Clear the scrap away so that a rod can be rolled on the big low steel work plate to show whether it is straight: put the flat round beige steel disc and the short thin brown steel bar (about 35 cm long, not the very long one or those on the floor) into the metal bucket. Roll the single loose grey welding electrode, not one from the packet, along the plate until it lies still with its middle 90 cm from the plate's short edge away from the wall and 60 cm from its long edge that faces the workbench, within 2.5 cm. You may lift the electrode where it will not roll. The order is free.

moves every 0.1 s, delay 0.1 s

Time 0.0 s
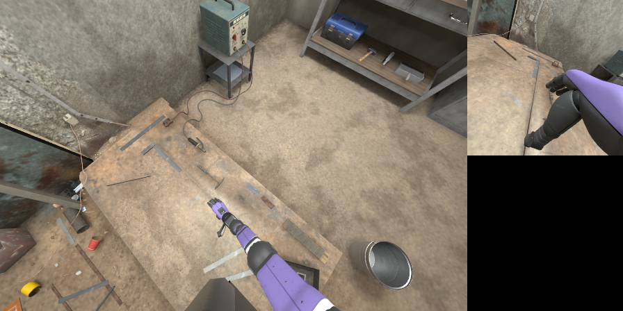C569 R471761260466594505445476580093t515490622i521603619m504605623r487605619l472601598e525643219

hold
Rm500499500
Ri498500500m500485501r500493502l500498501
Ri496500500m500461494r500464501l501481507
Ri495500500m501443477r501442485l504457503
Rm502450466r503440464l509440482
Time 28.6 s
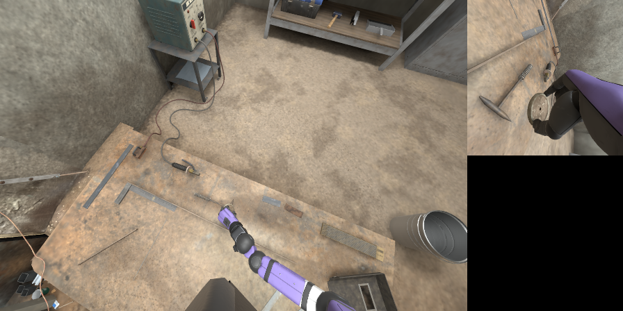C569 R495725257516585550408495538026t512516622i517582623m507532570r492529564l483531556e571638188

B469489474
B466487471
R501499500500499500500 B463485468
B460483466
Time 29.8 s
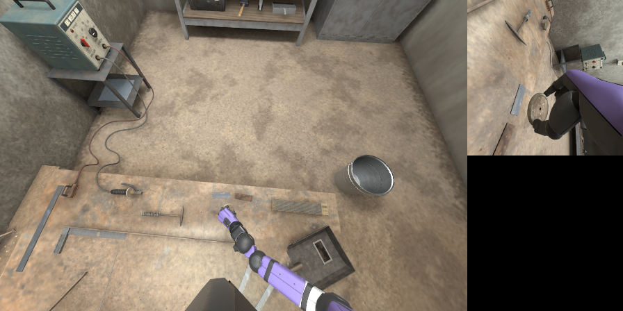C569 R495725257516585550407495537026t512516622i517582623m507532570r492529564l483531556e569638187

B445455450
B445452449
B446450448
B448447448
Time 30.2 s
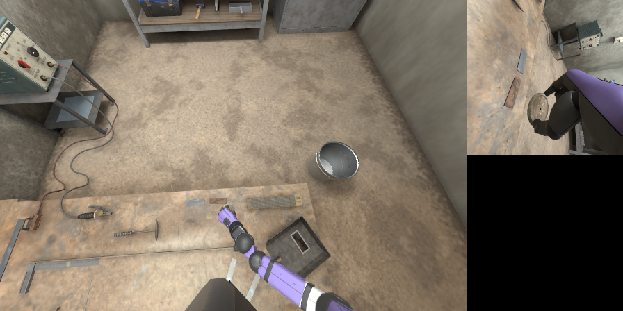C569 R495725257516585550407495537026t512516622i517582623m507532570r492529564l483531556e568638186

B450444447
B452442447
B454440447
B457439448
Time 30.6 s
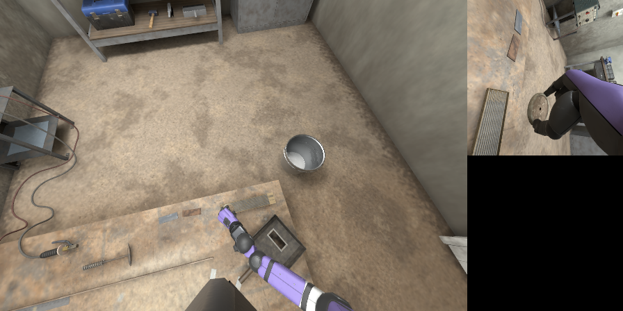C569 R495725257516585550407495537026t512516622i517582623m507532570r492529564l483531556e568638186

B460438448
B463438449
B466438450
B470438451
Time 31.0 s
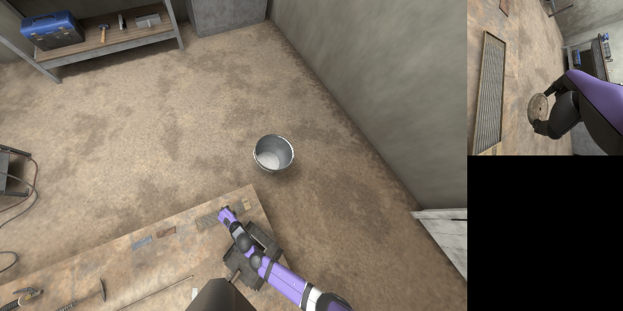C569 R495725257516585550407495537026t512516622i517582623m507532570r492529564l483531556e569638185

B473439452
B476441453
B480444455
B483446457
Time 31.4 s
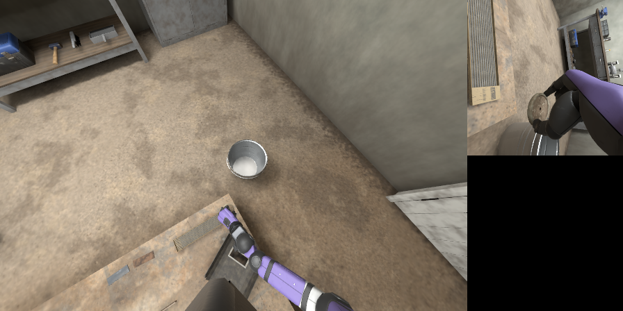C569 R495725257516585550407495537026t512516622i517582623m507532570r492529564l483531556e569638185

B485448459
Rt505532490 B487451460
B490454462
B493457465
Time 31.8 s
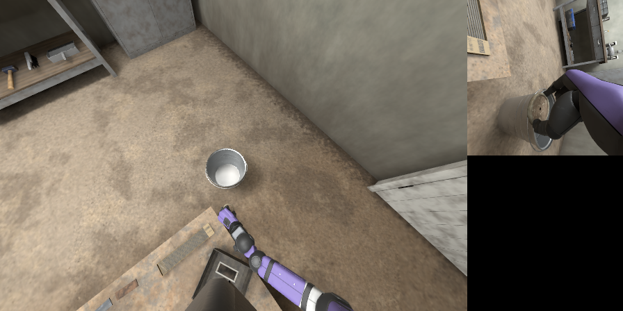C569 R495725257516585550407495537026t513516622i517582623m507532570r492529564l483531556e570638185

B494460468
B495464471
B496468473
B497472476
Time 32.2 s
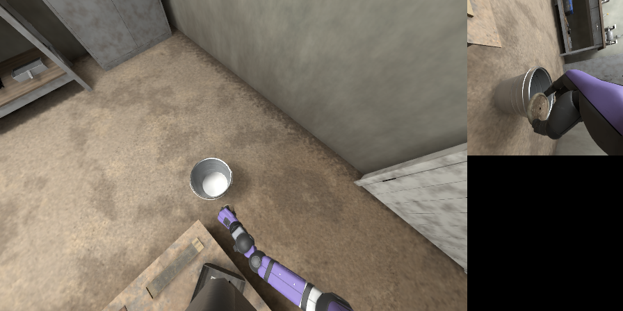C569 R495725257516585550407495537026t513516622i517582623m507532570r492529564l483531556e571638185

B499475479
B500479482
B499483484
B499486487
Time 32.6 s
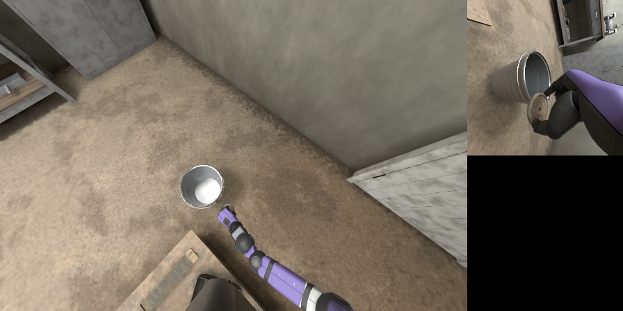C569 R495725257516585550407495537026t513516622i517582623m507532570r492529564l483531556e571638185

B500490491
B500494495
B500497498
hold
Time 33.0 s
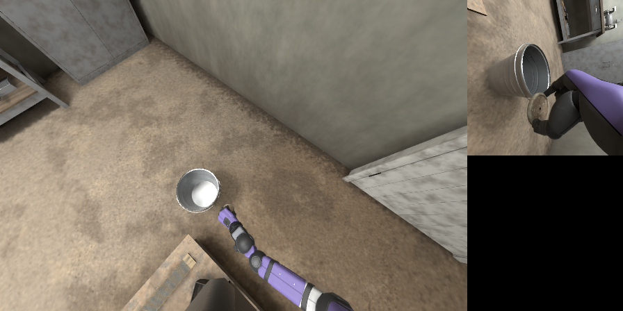C569 R495725257516585550407495537026t513516622i517582623m507532570r492529564l483531556e572638186

hold
hold
R489506502499496497500
R477513504499492494500
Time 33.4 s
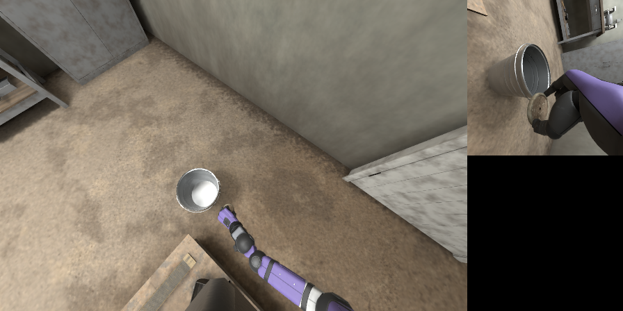C569 R495725257516585550407496537026t513516622i517582623m507532570r492529564l483531556e572638186

R464517508499489493500
R459519511498486492500
R459517514498484491500
R458514516499483491500t503532489
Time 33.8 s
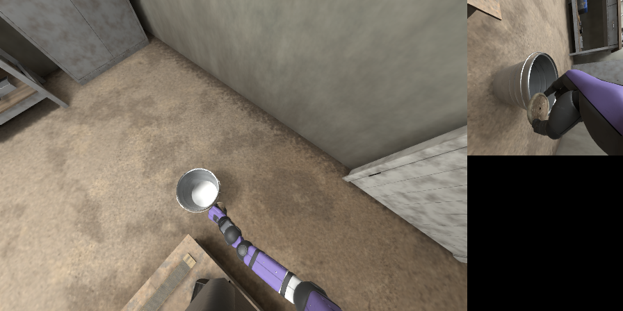C569 R480733261516584551402507519026t513516622i517582623m507532570r492529564l483531556e559642191

R459512519499483491500
R461512521499483492500
R465516521499484493500
R471522519499486495500
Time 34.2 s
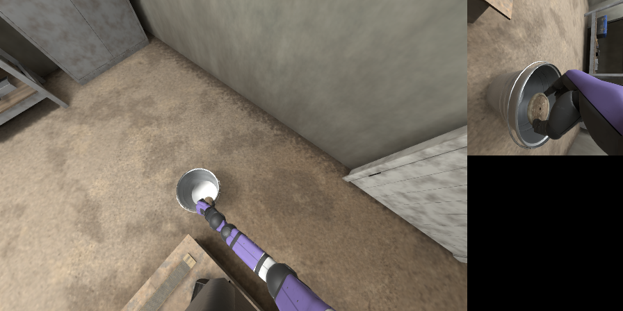C569 R463739270514583554402520494026t513516622i517582623m507532570r492529564l483531556e540645202

R479526514499489497500
R486528510500493498500
R494527504500496498500
R498524500
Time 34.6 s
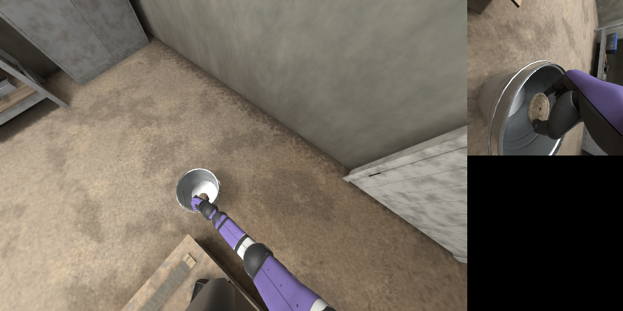C569 R454751276510582556405525480026t513516622i517582623m507532570r492529564l483531556e522642217

R502519498
hold
hold
R502501498
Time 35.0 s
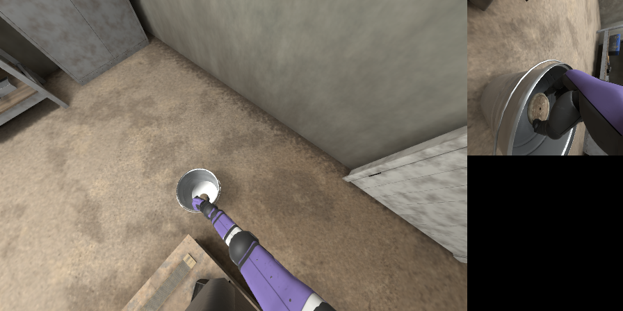C569 R454757276510582556406525479026t513516622i517582623m507532570r492529564l483531556e511637227

hold
R499500501500499500500
hold
hold
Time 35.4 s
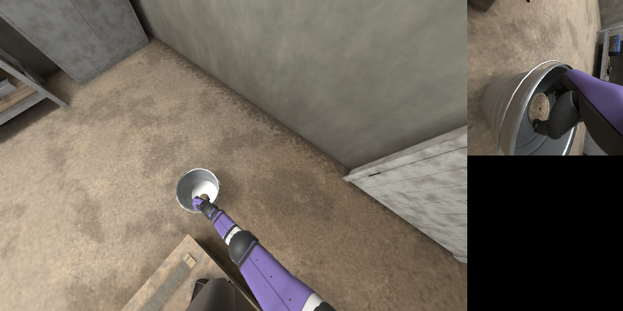C569 R454757276510583556406526479026t513516622i517582623m507532570r492529564l483531556e510637227

Rt501526493i501476498
Rt501522495i501484499m500501508r500500499
Rt502506501i502498500m498509528r499500502l500500502
Rt503489502i503511499m498542549r499500503
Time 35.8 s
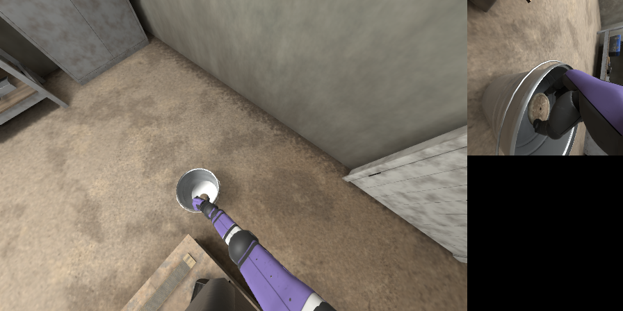C569 R454757276510583556406526478026t512517622i517583623m507532575r492529564l483531556e510637228

Rt501475500i505518497m500563543r499501508l501499508
Rt501474499i505518496m501554522l500501511
Ri504511497m501530504l500501506
Rt501493499m501517499r500501503l500501503
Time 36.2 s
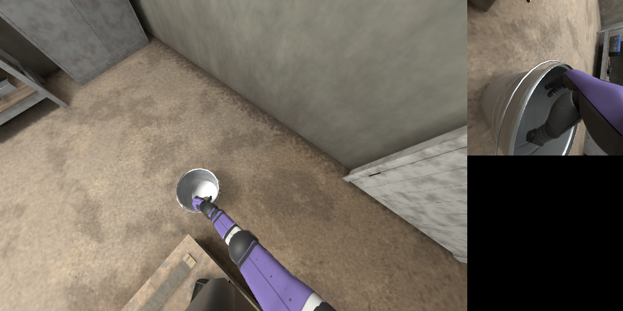C569 R454757276510583556406526478088t514494623i523601620m506593624r491530573l482531565e510637227

Rr500501503l500501502
Rr500501503
R500499500t500505500i500496502m500495500r500501503l500501505
R499492500t500513500i500489503m500488500
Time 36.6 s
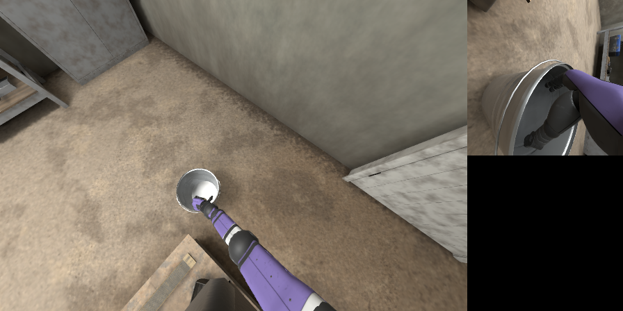C569 R454757276510583556406526478093t515490622i524603619m507605623r491531576l482532567e510637227

R499484500i500489503m500489500
R501481498t500510499i500490502m500489499
R501476494499500501500t500511500i500490501m500489500
R502470488499500502500t500511500i500487501m500488500
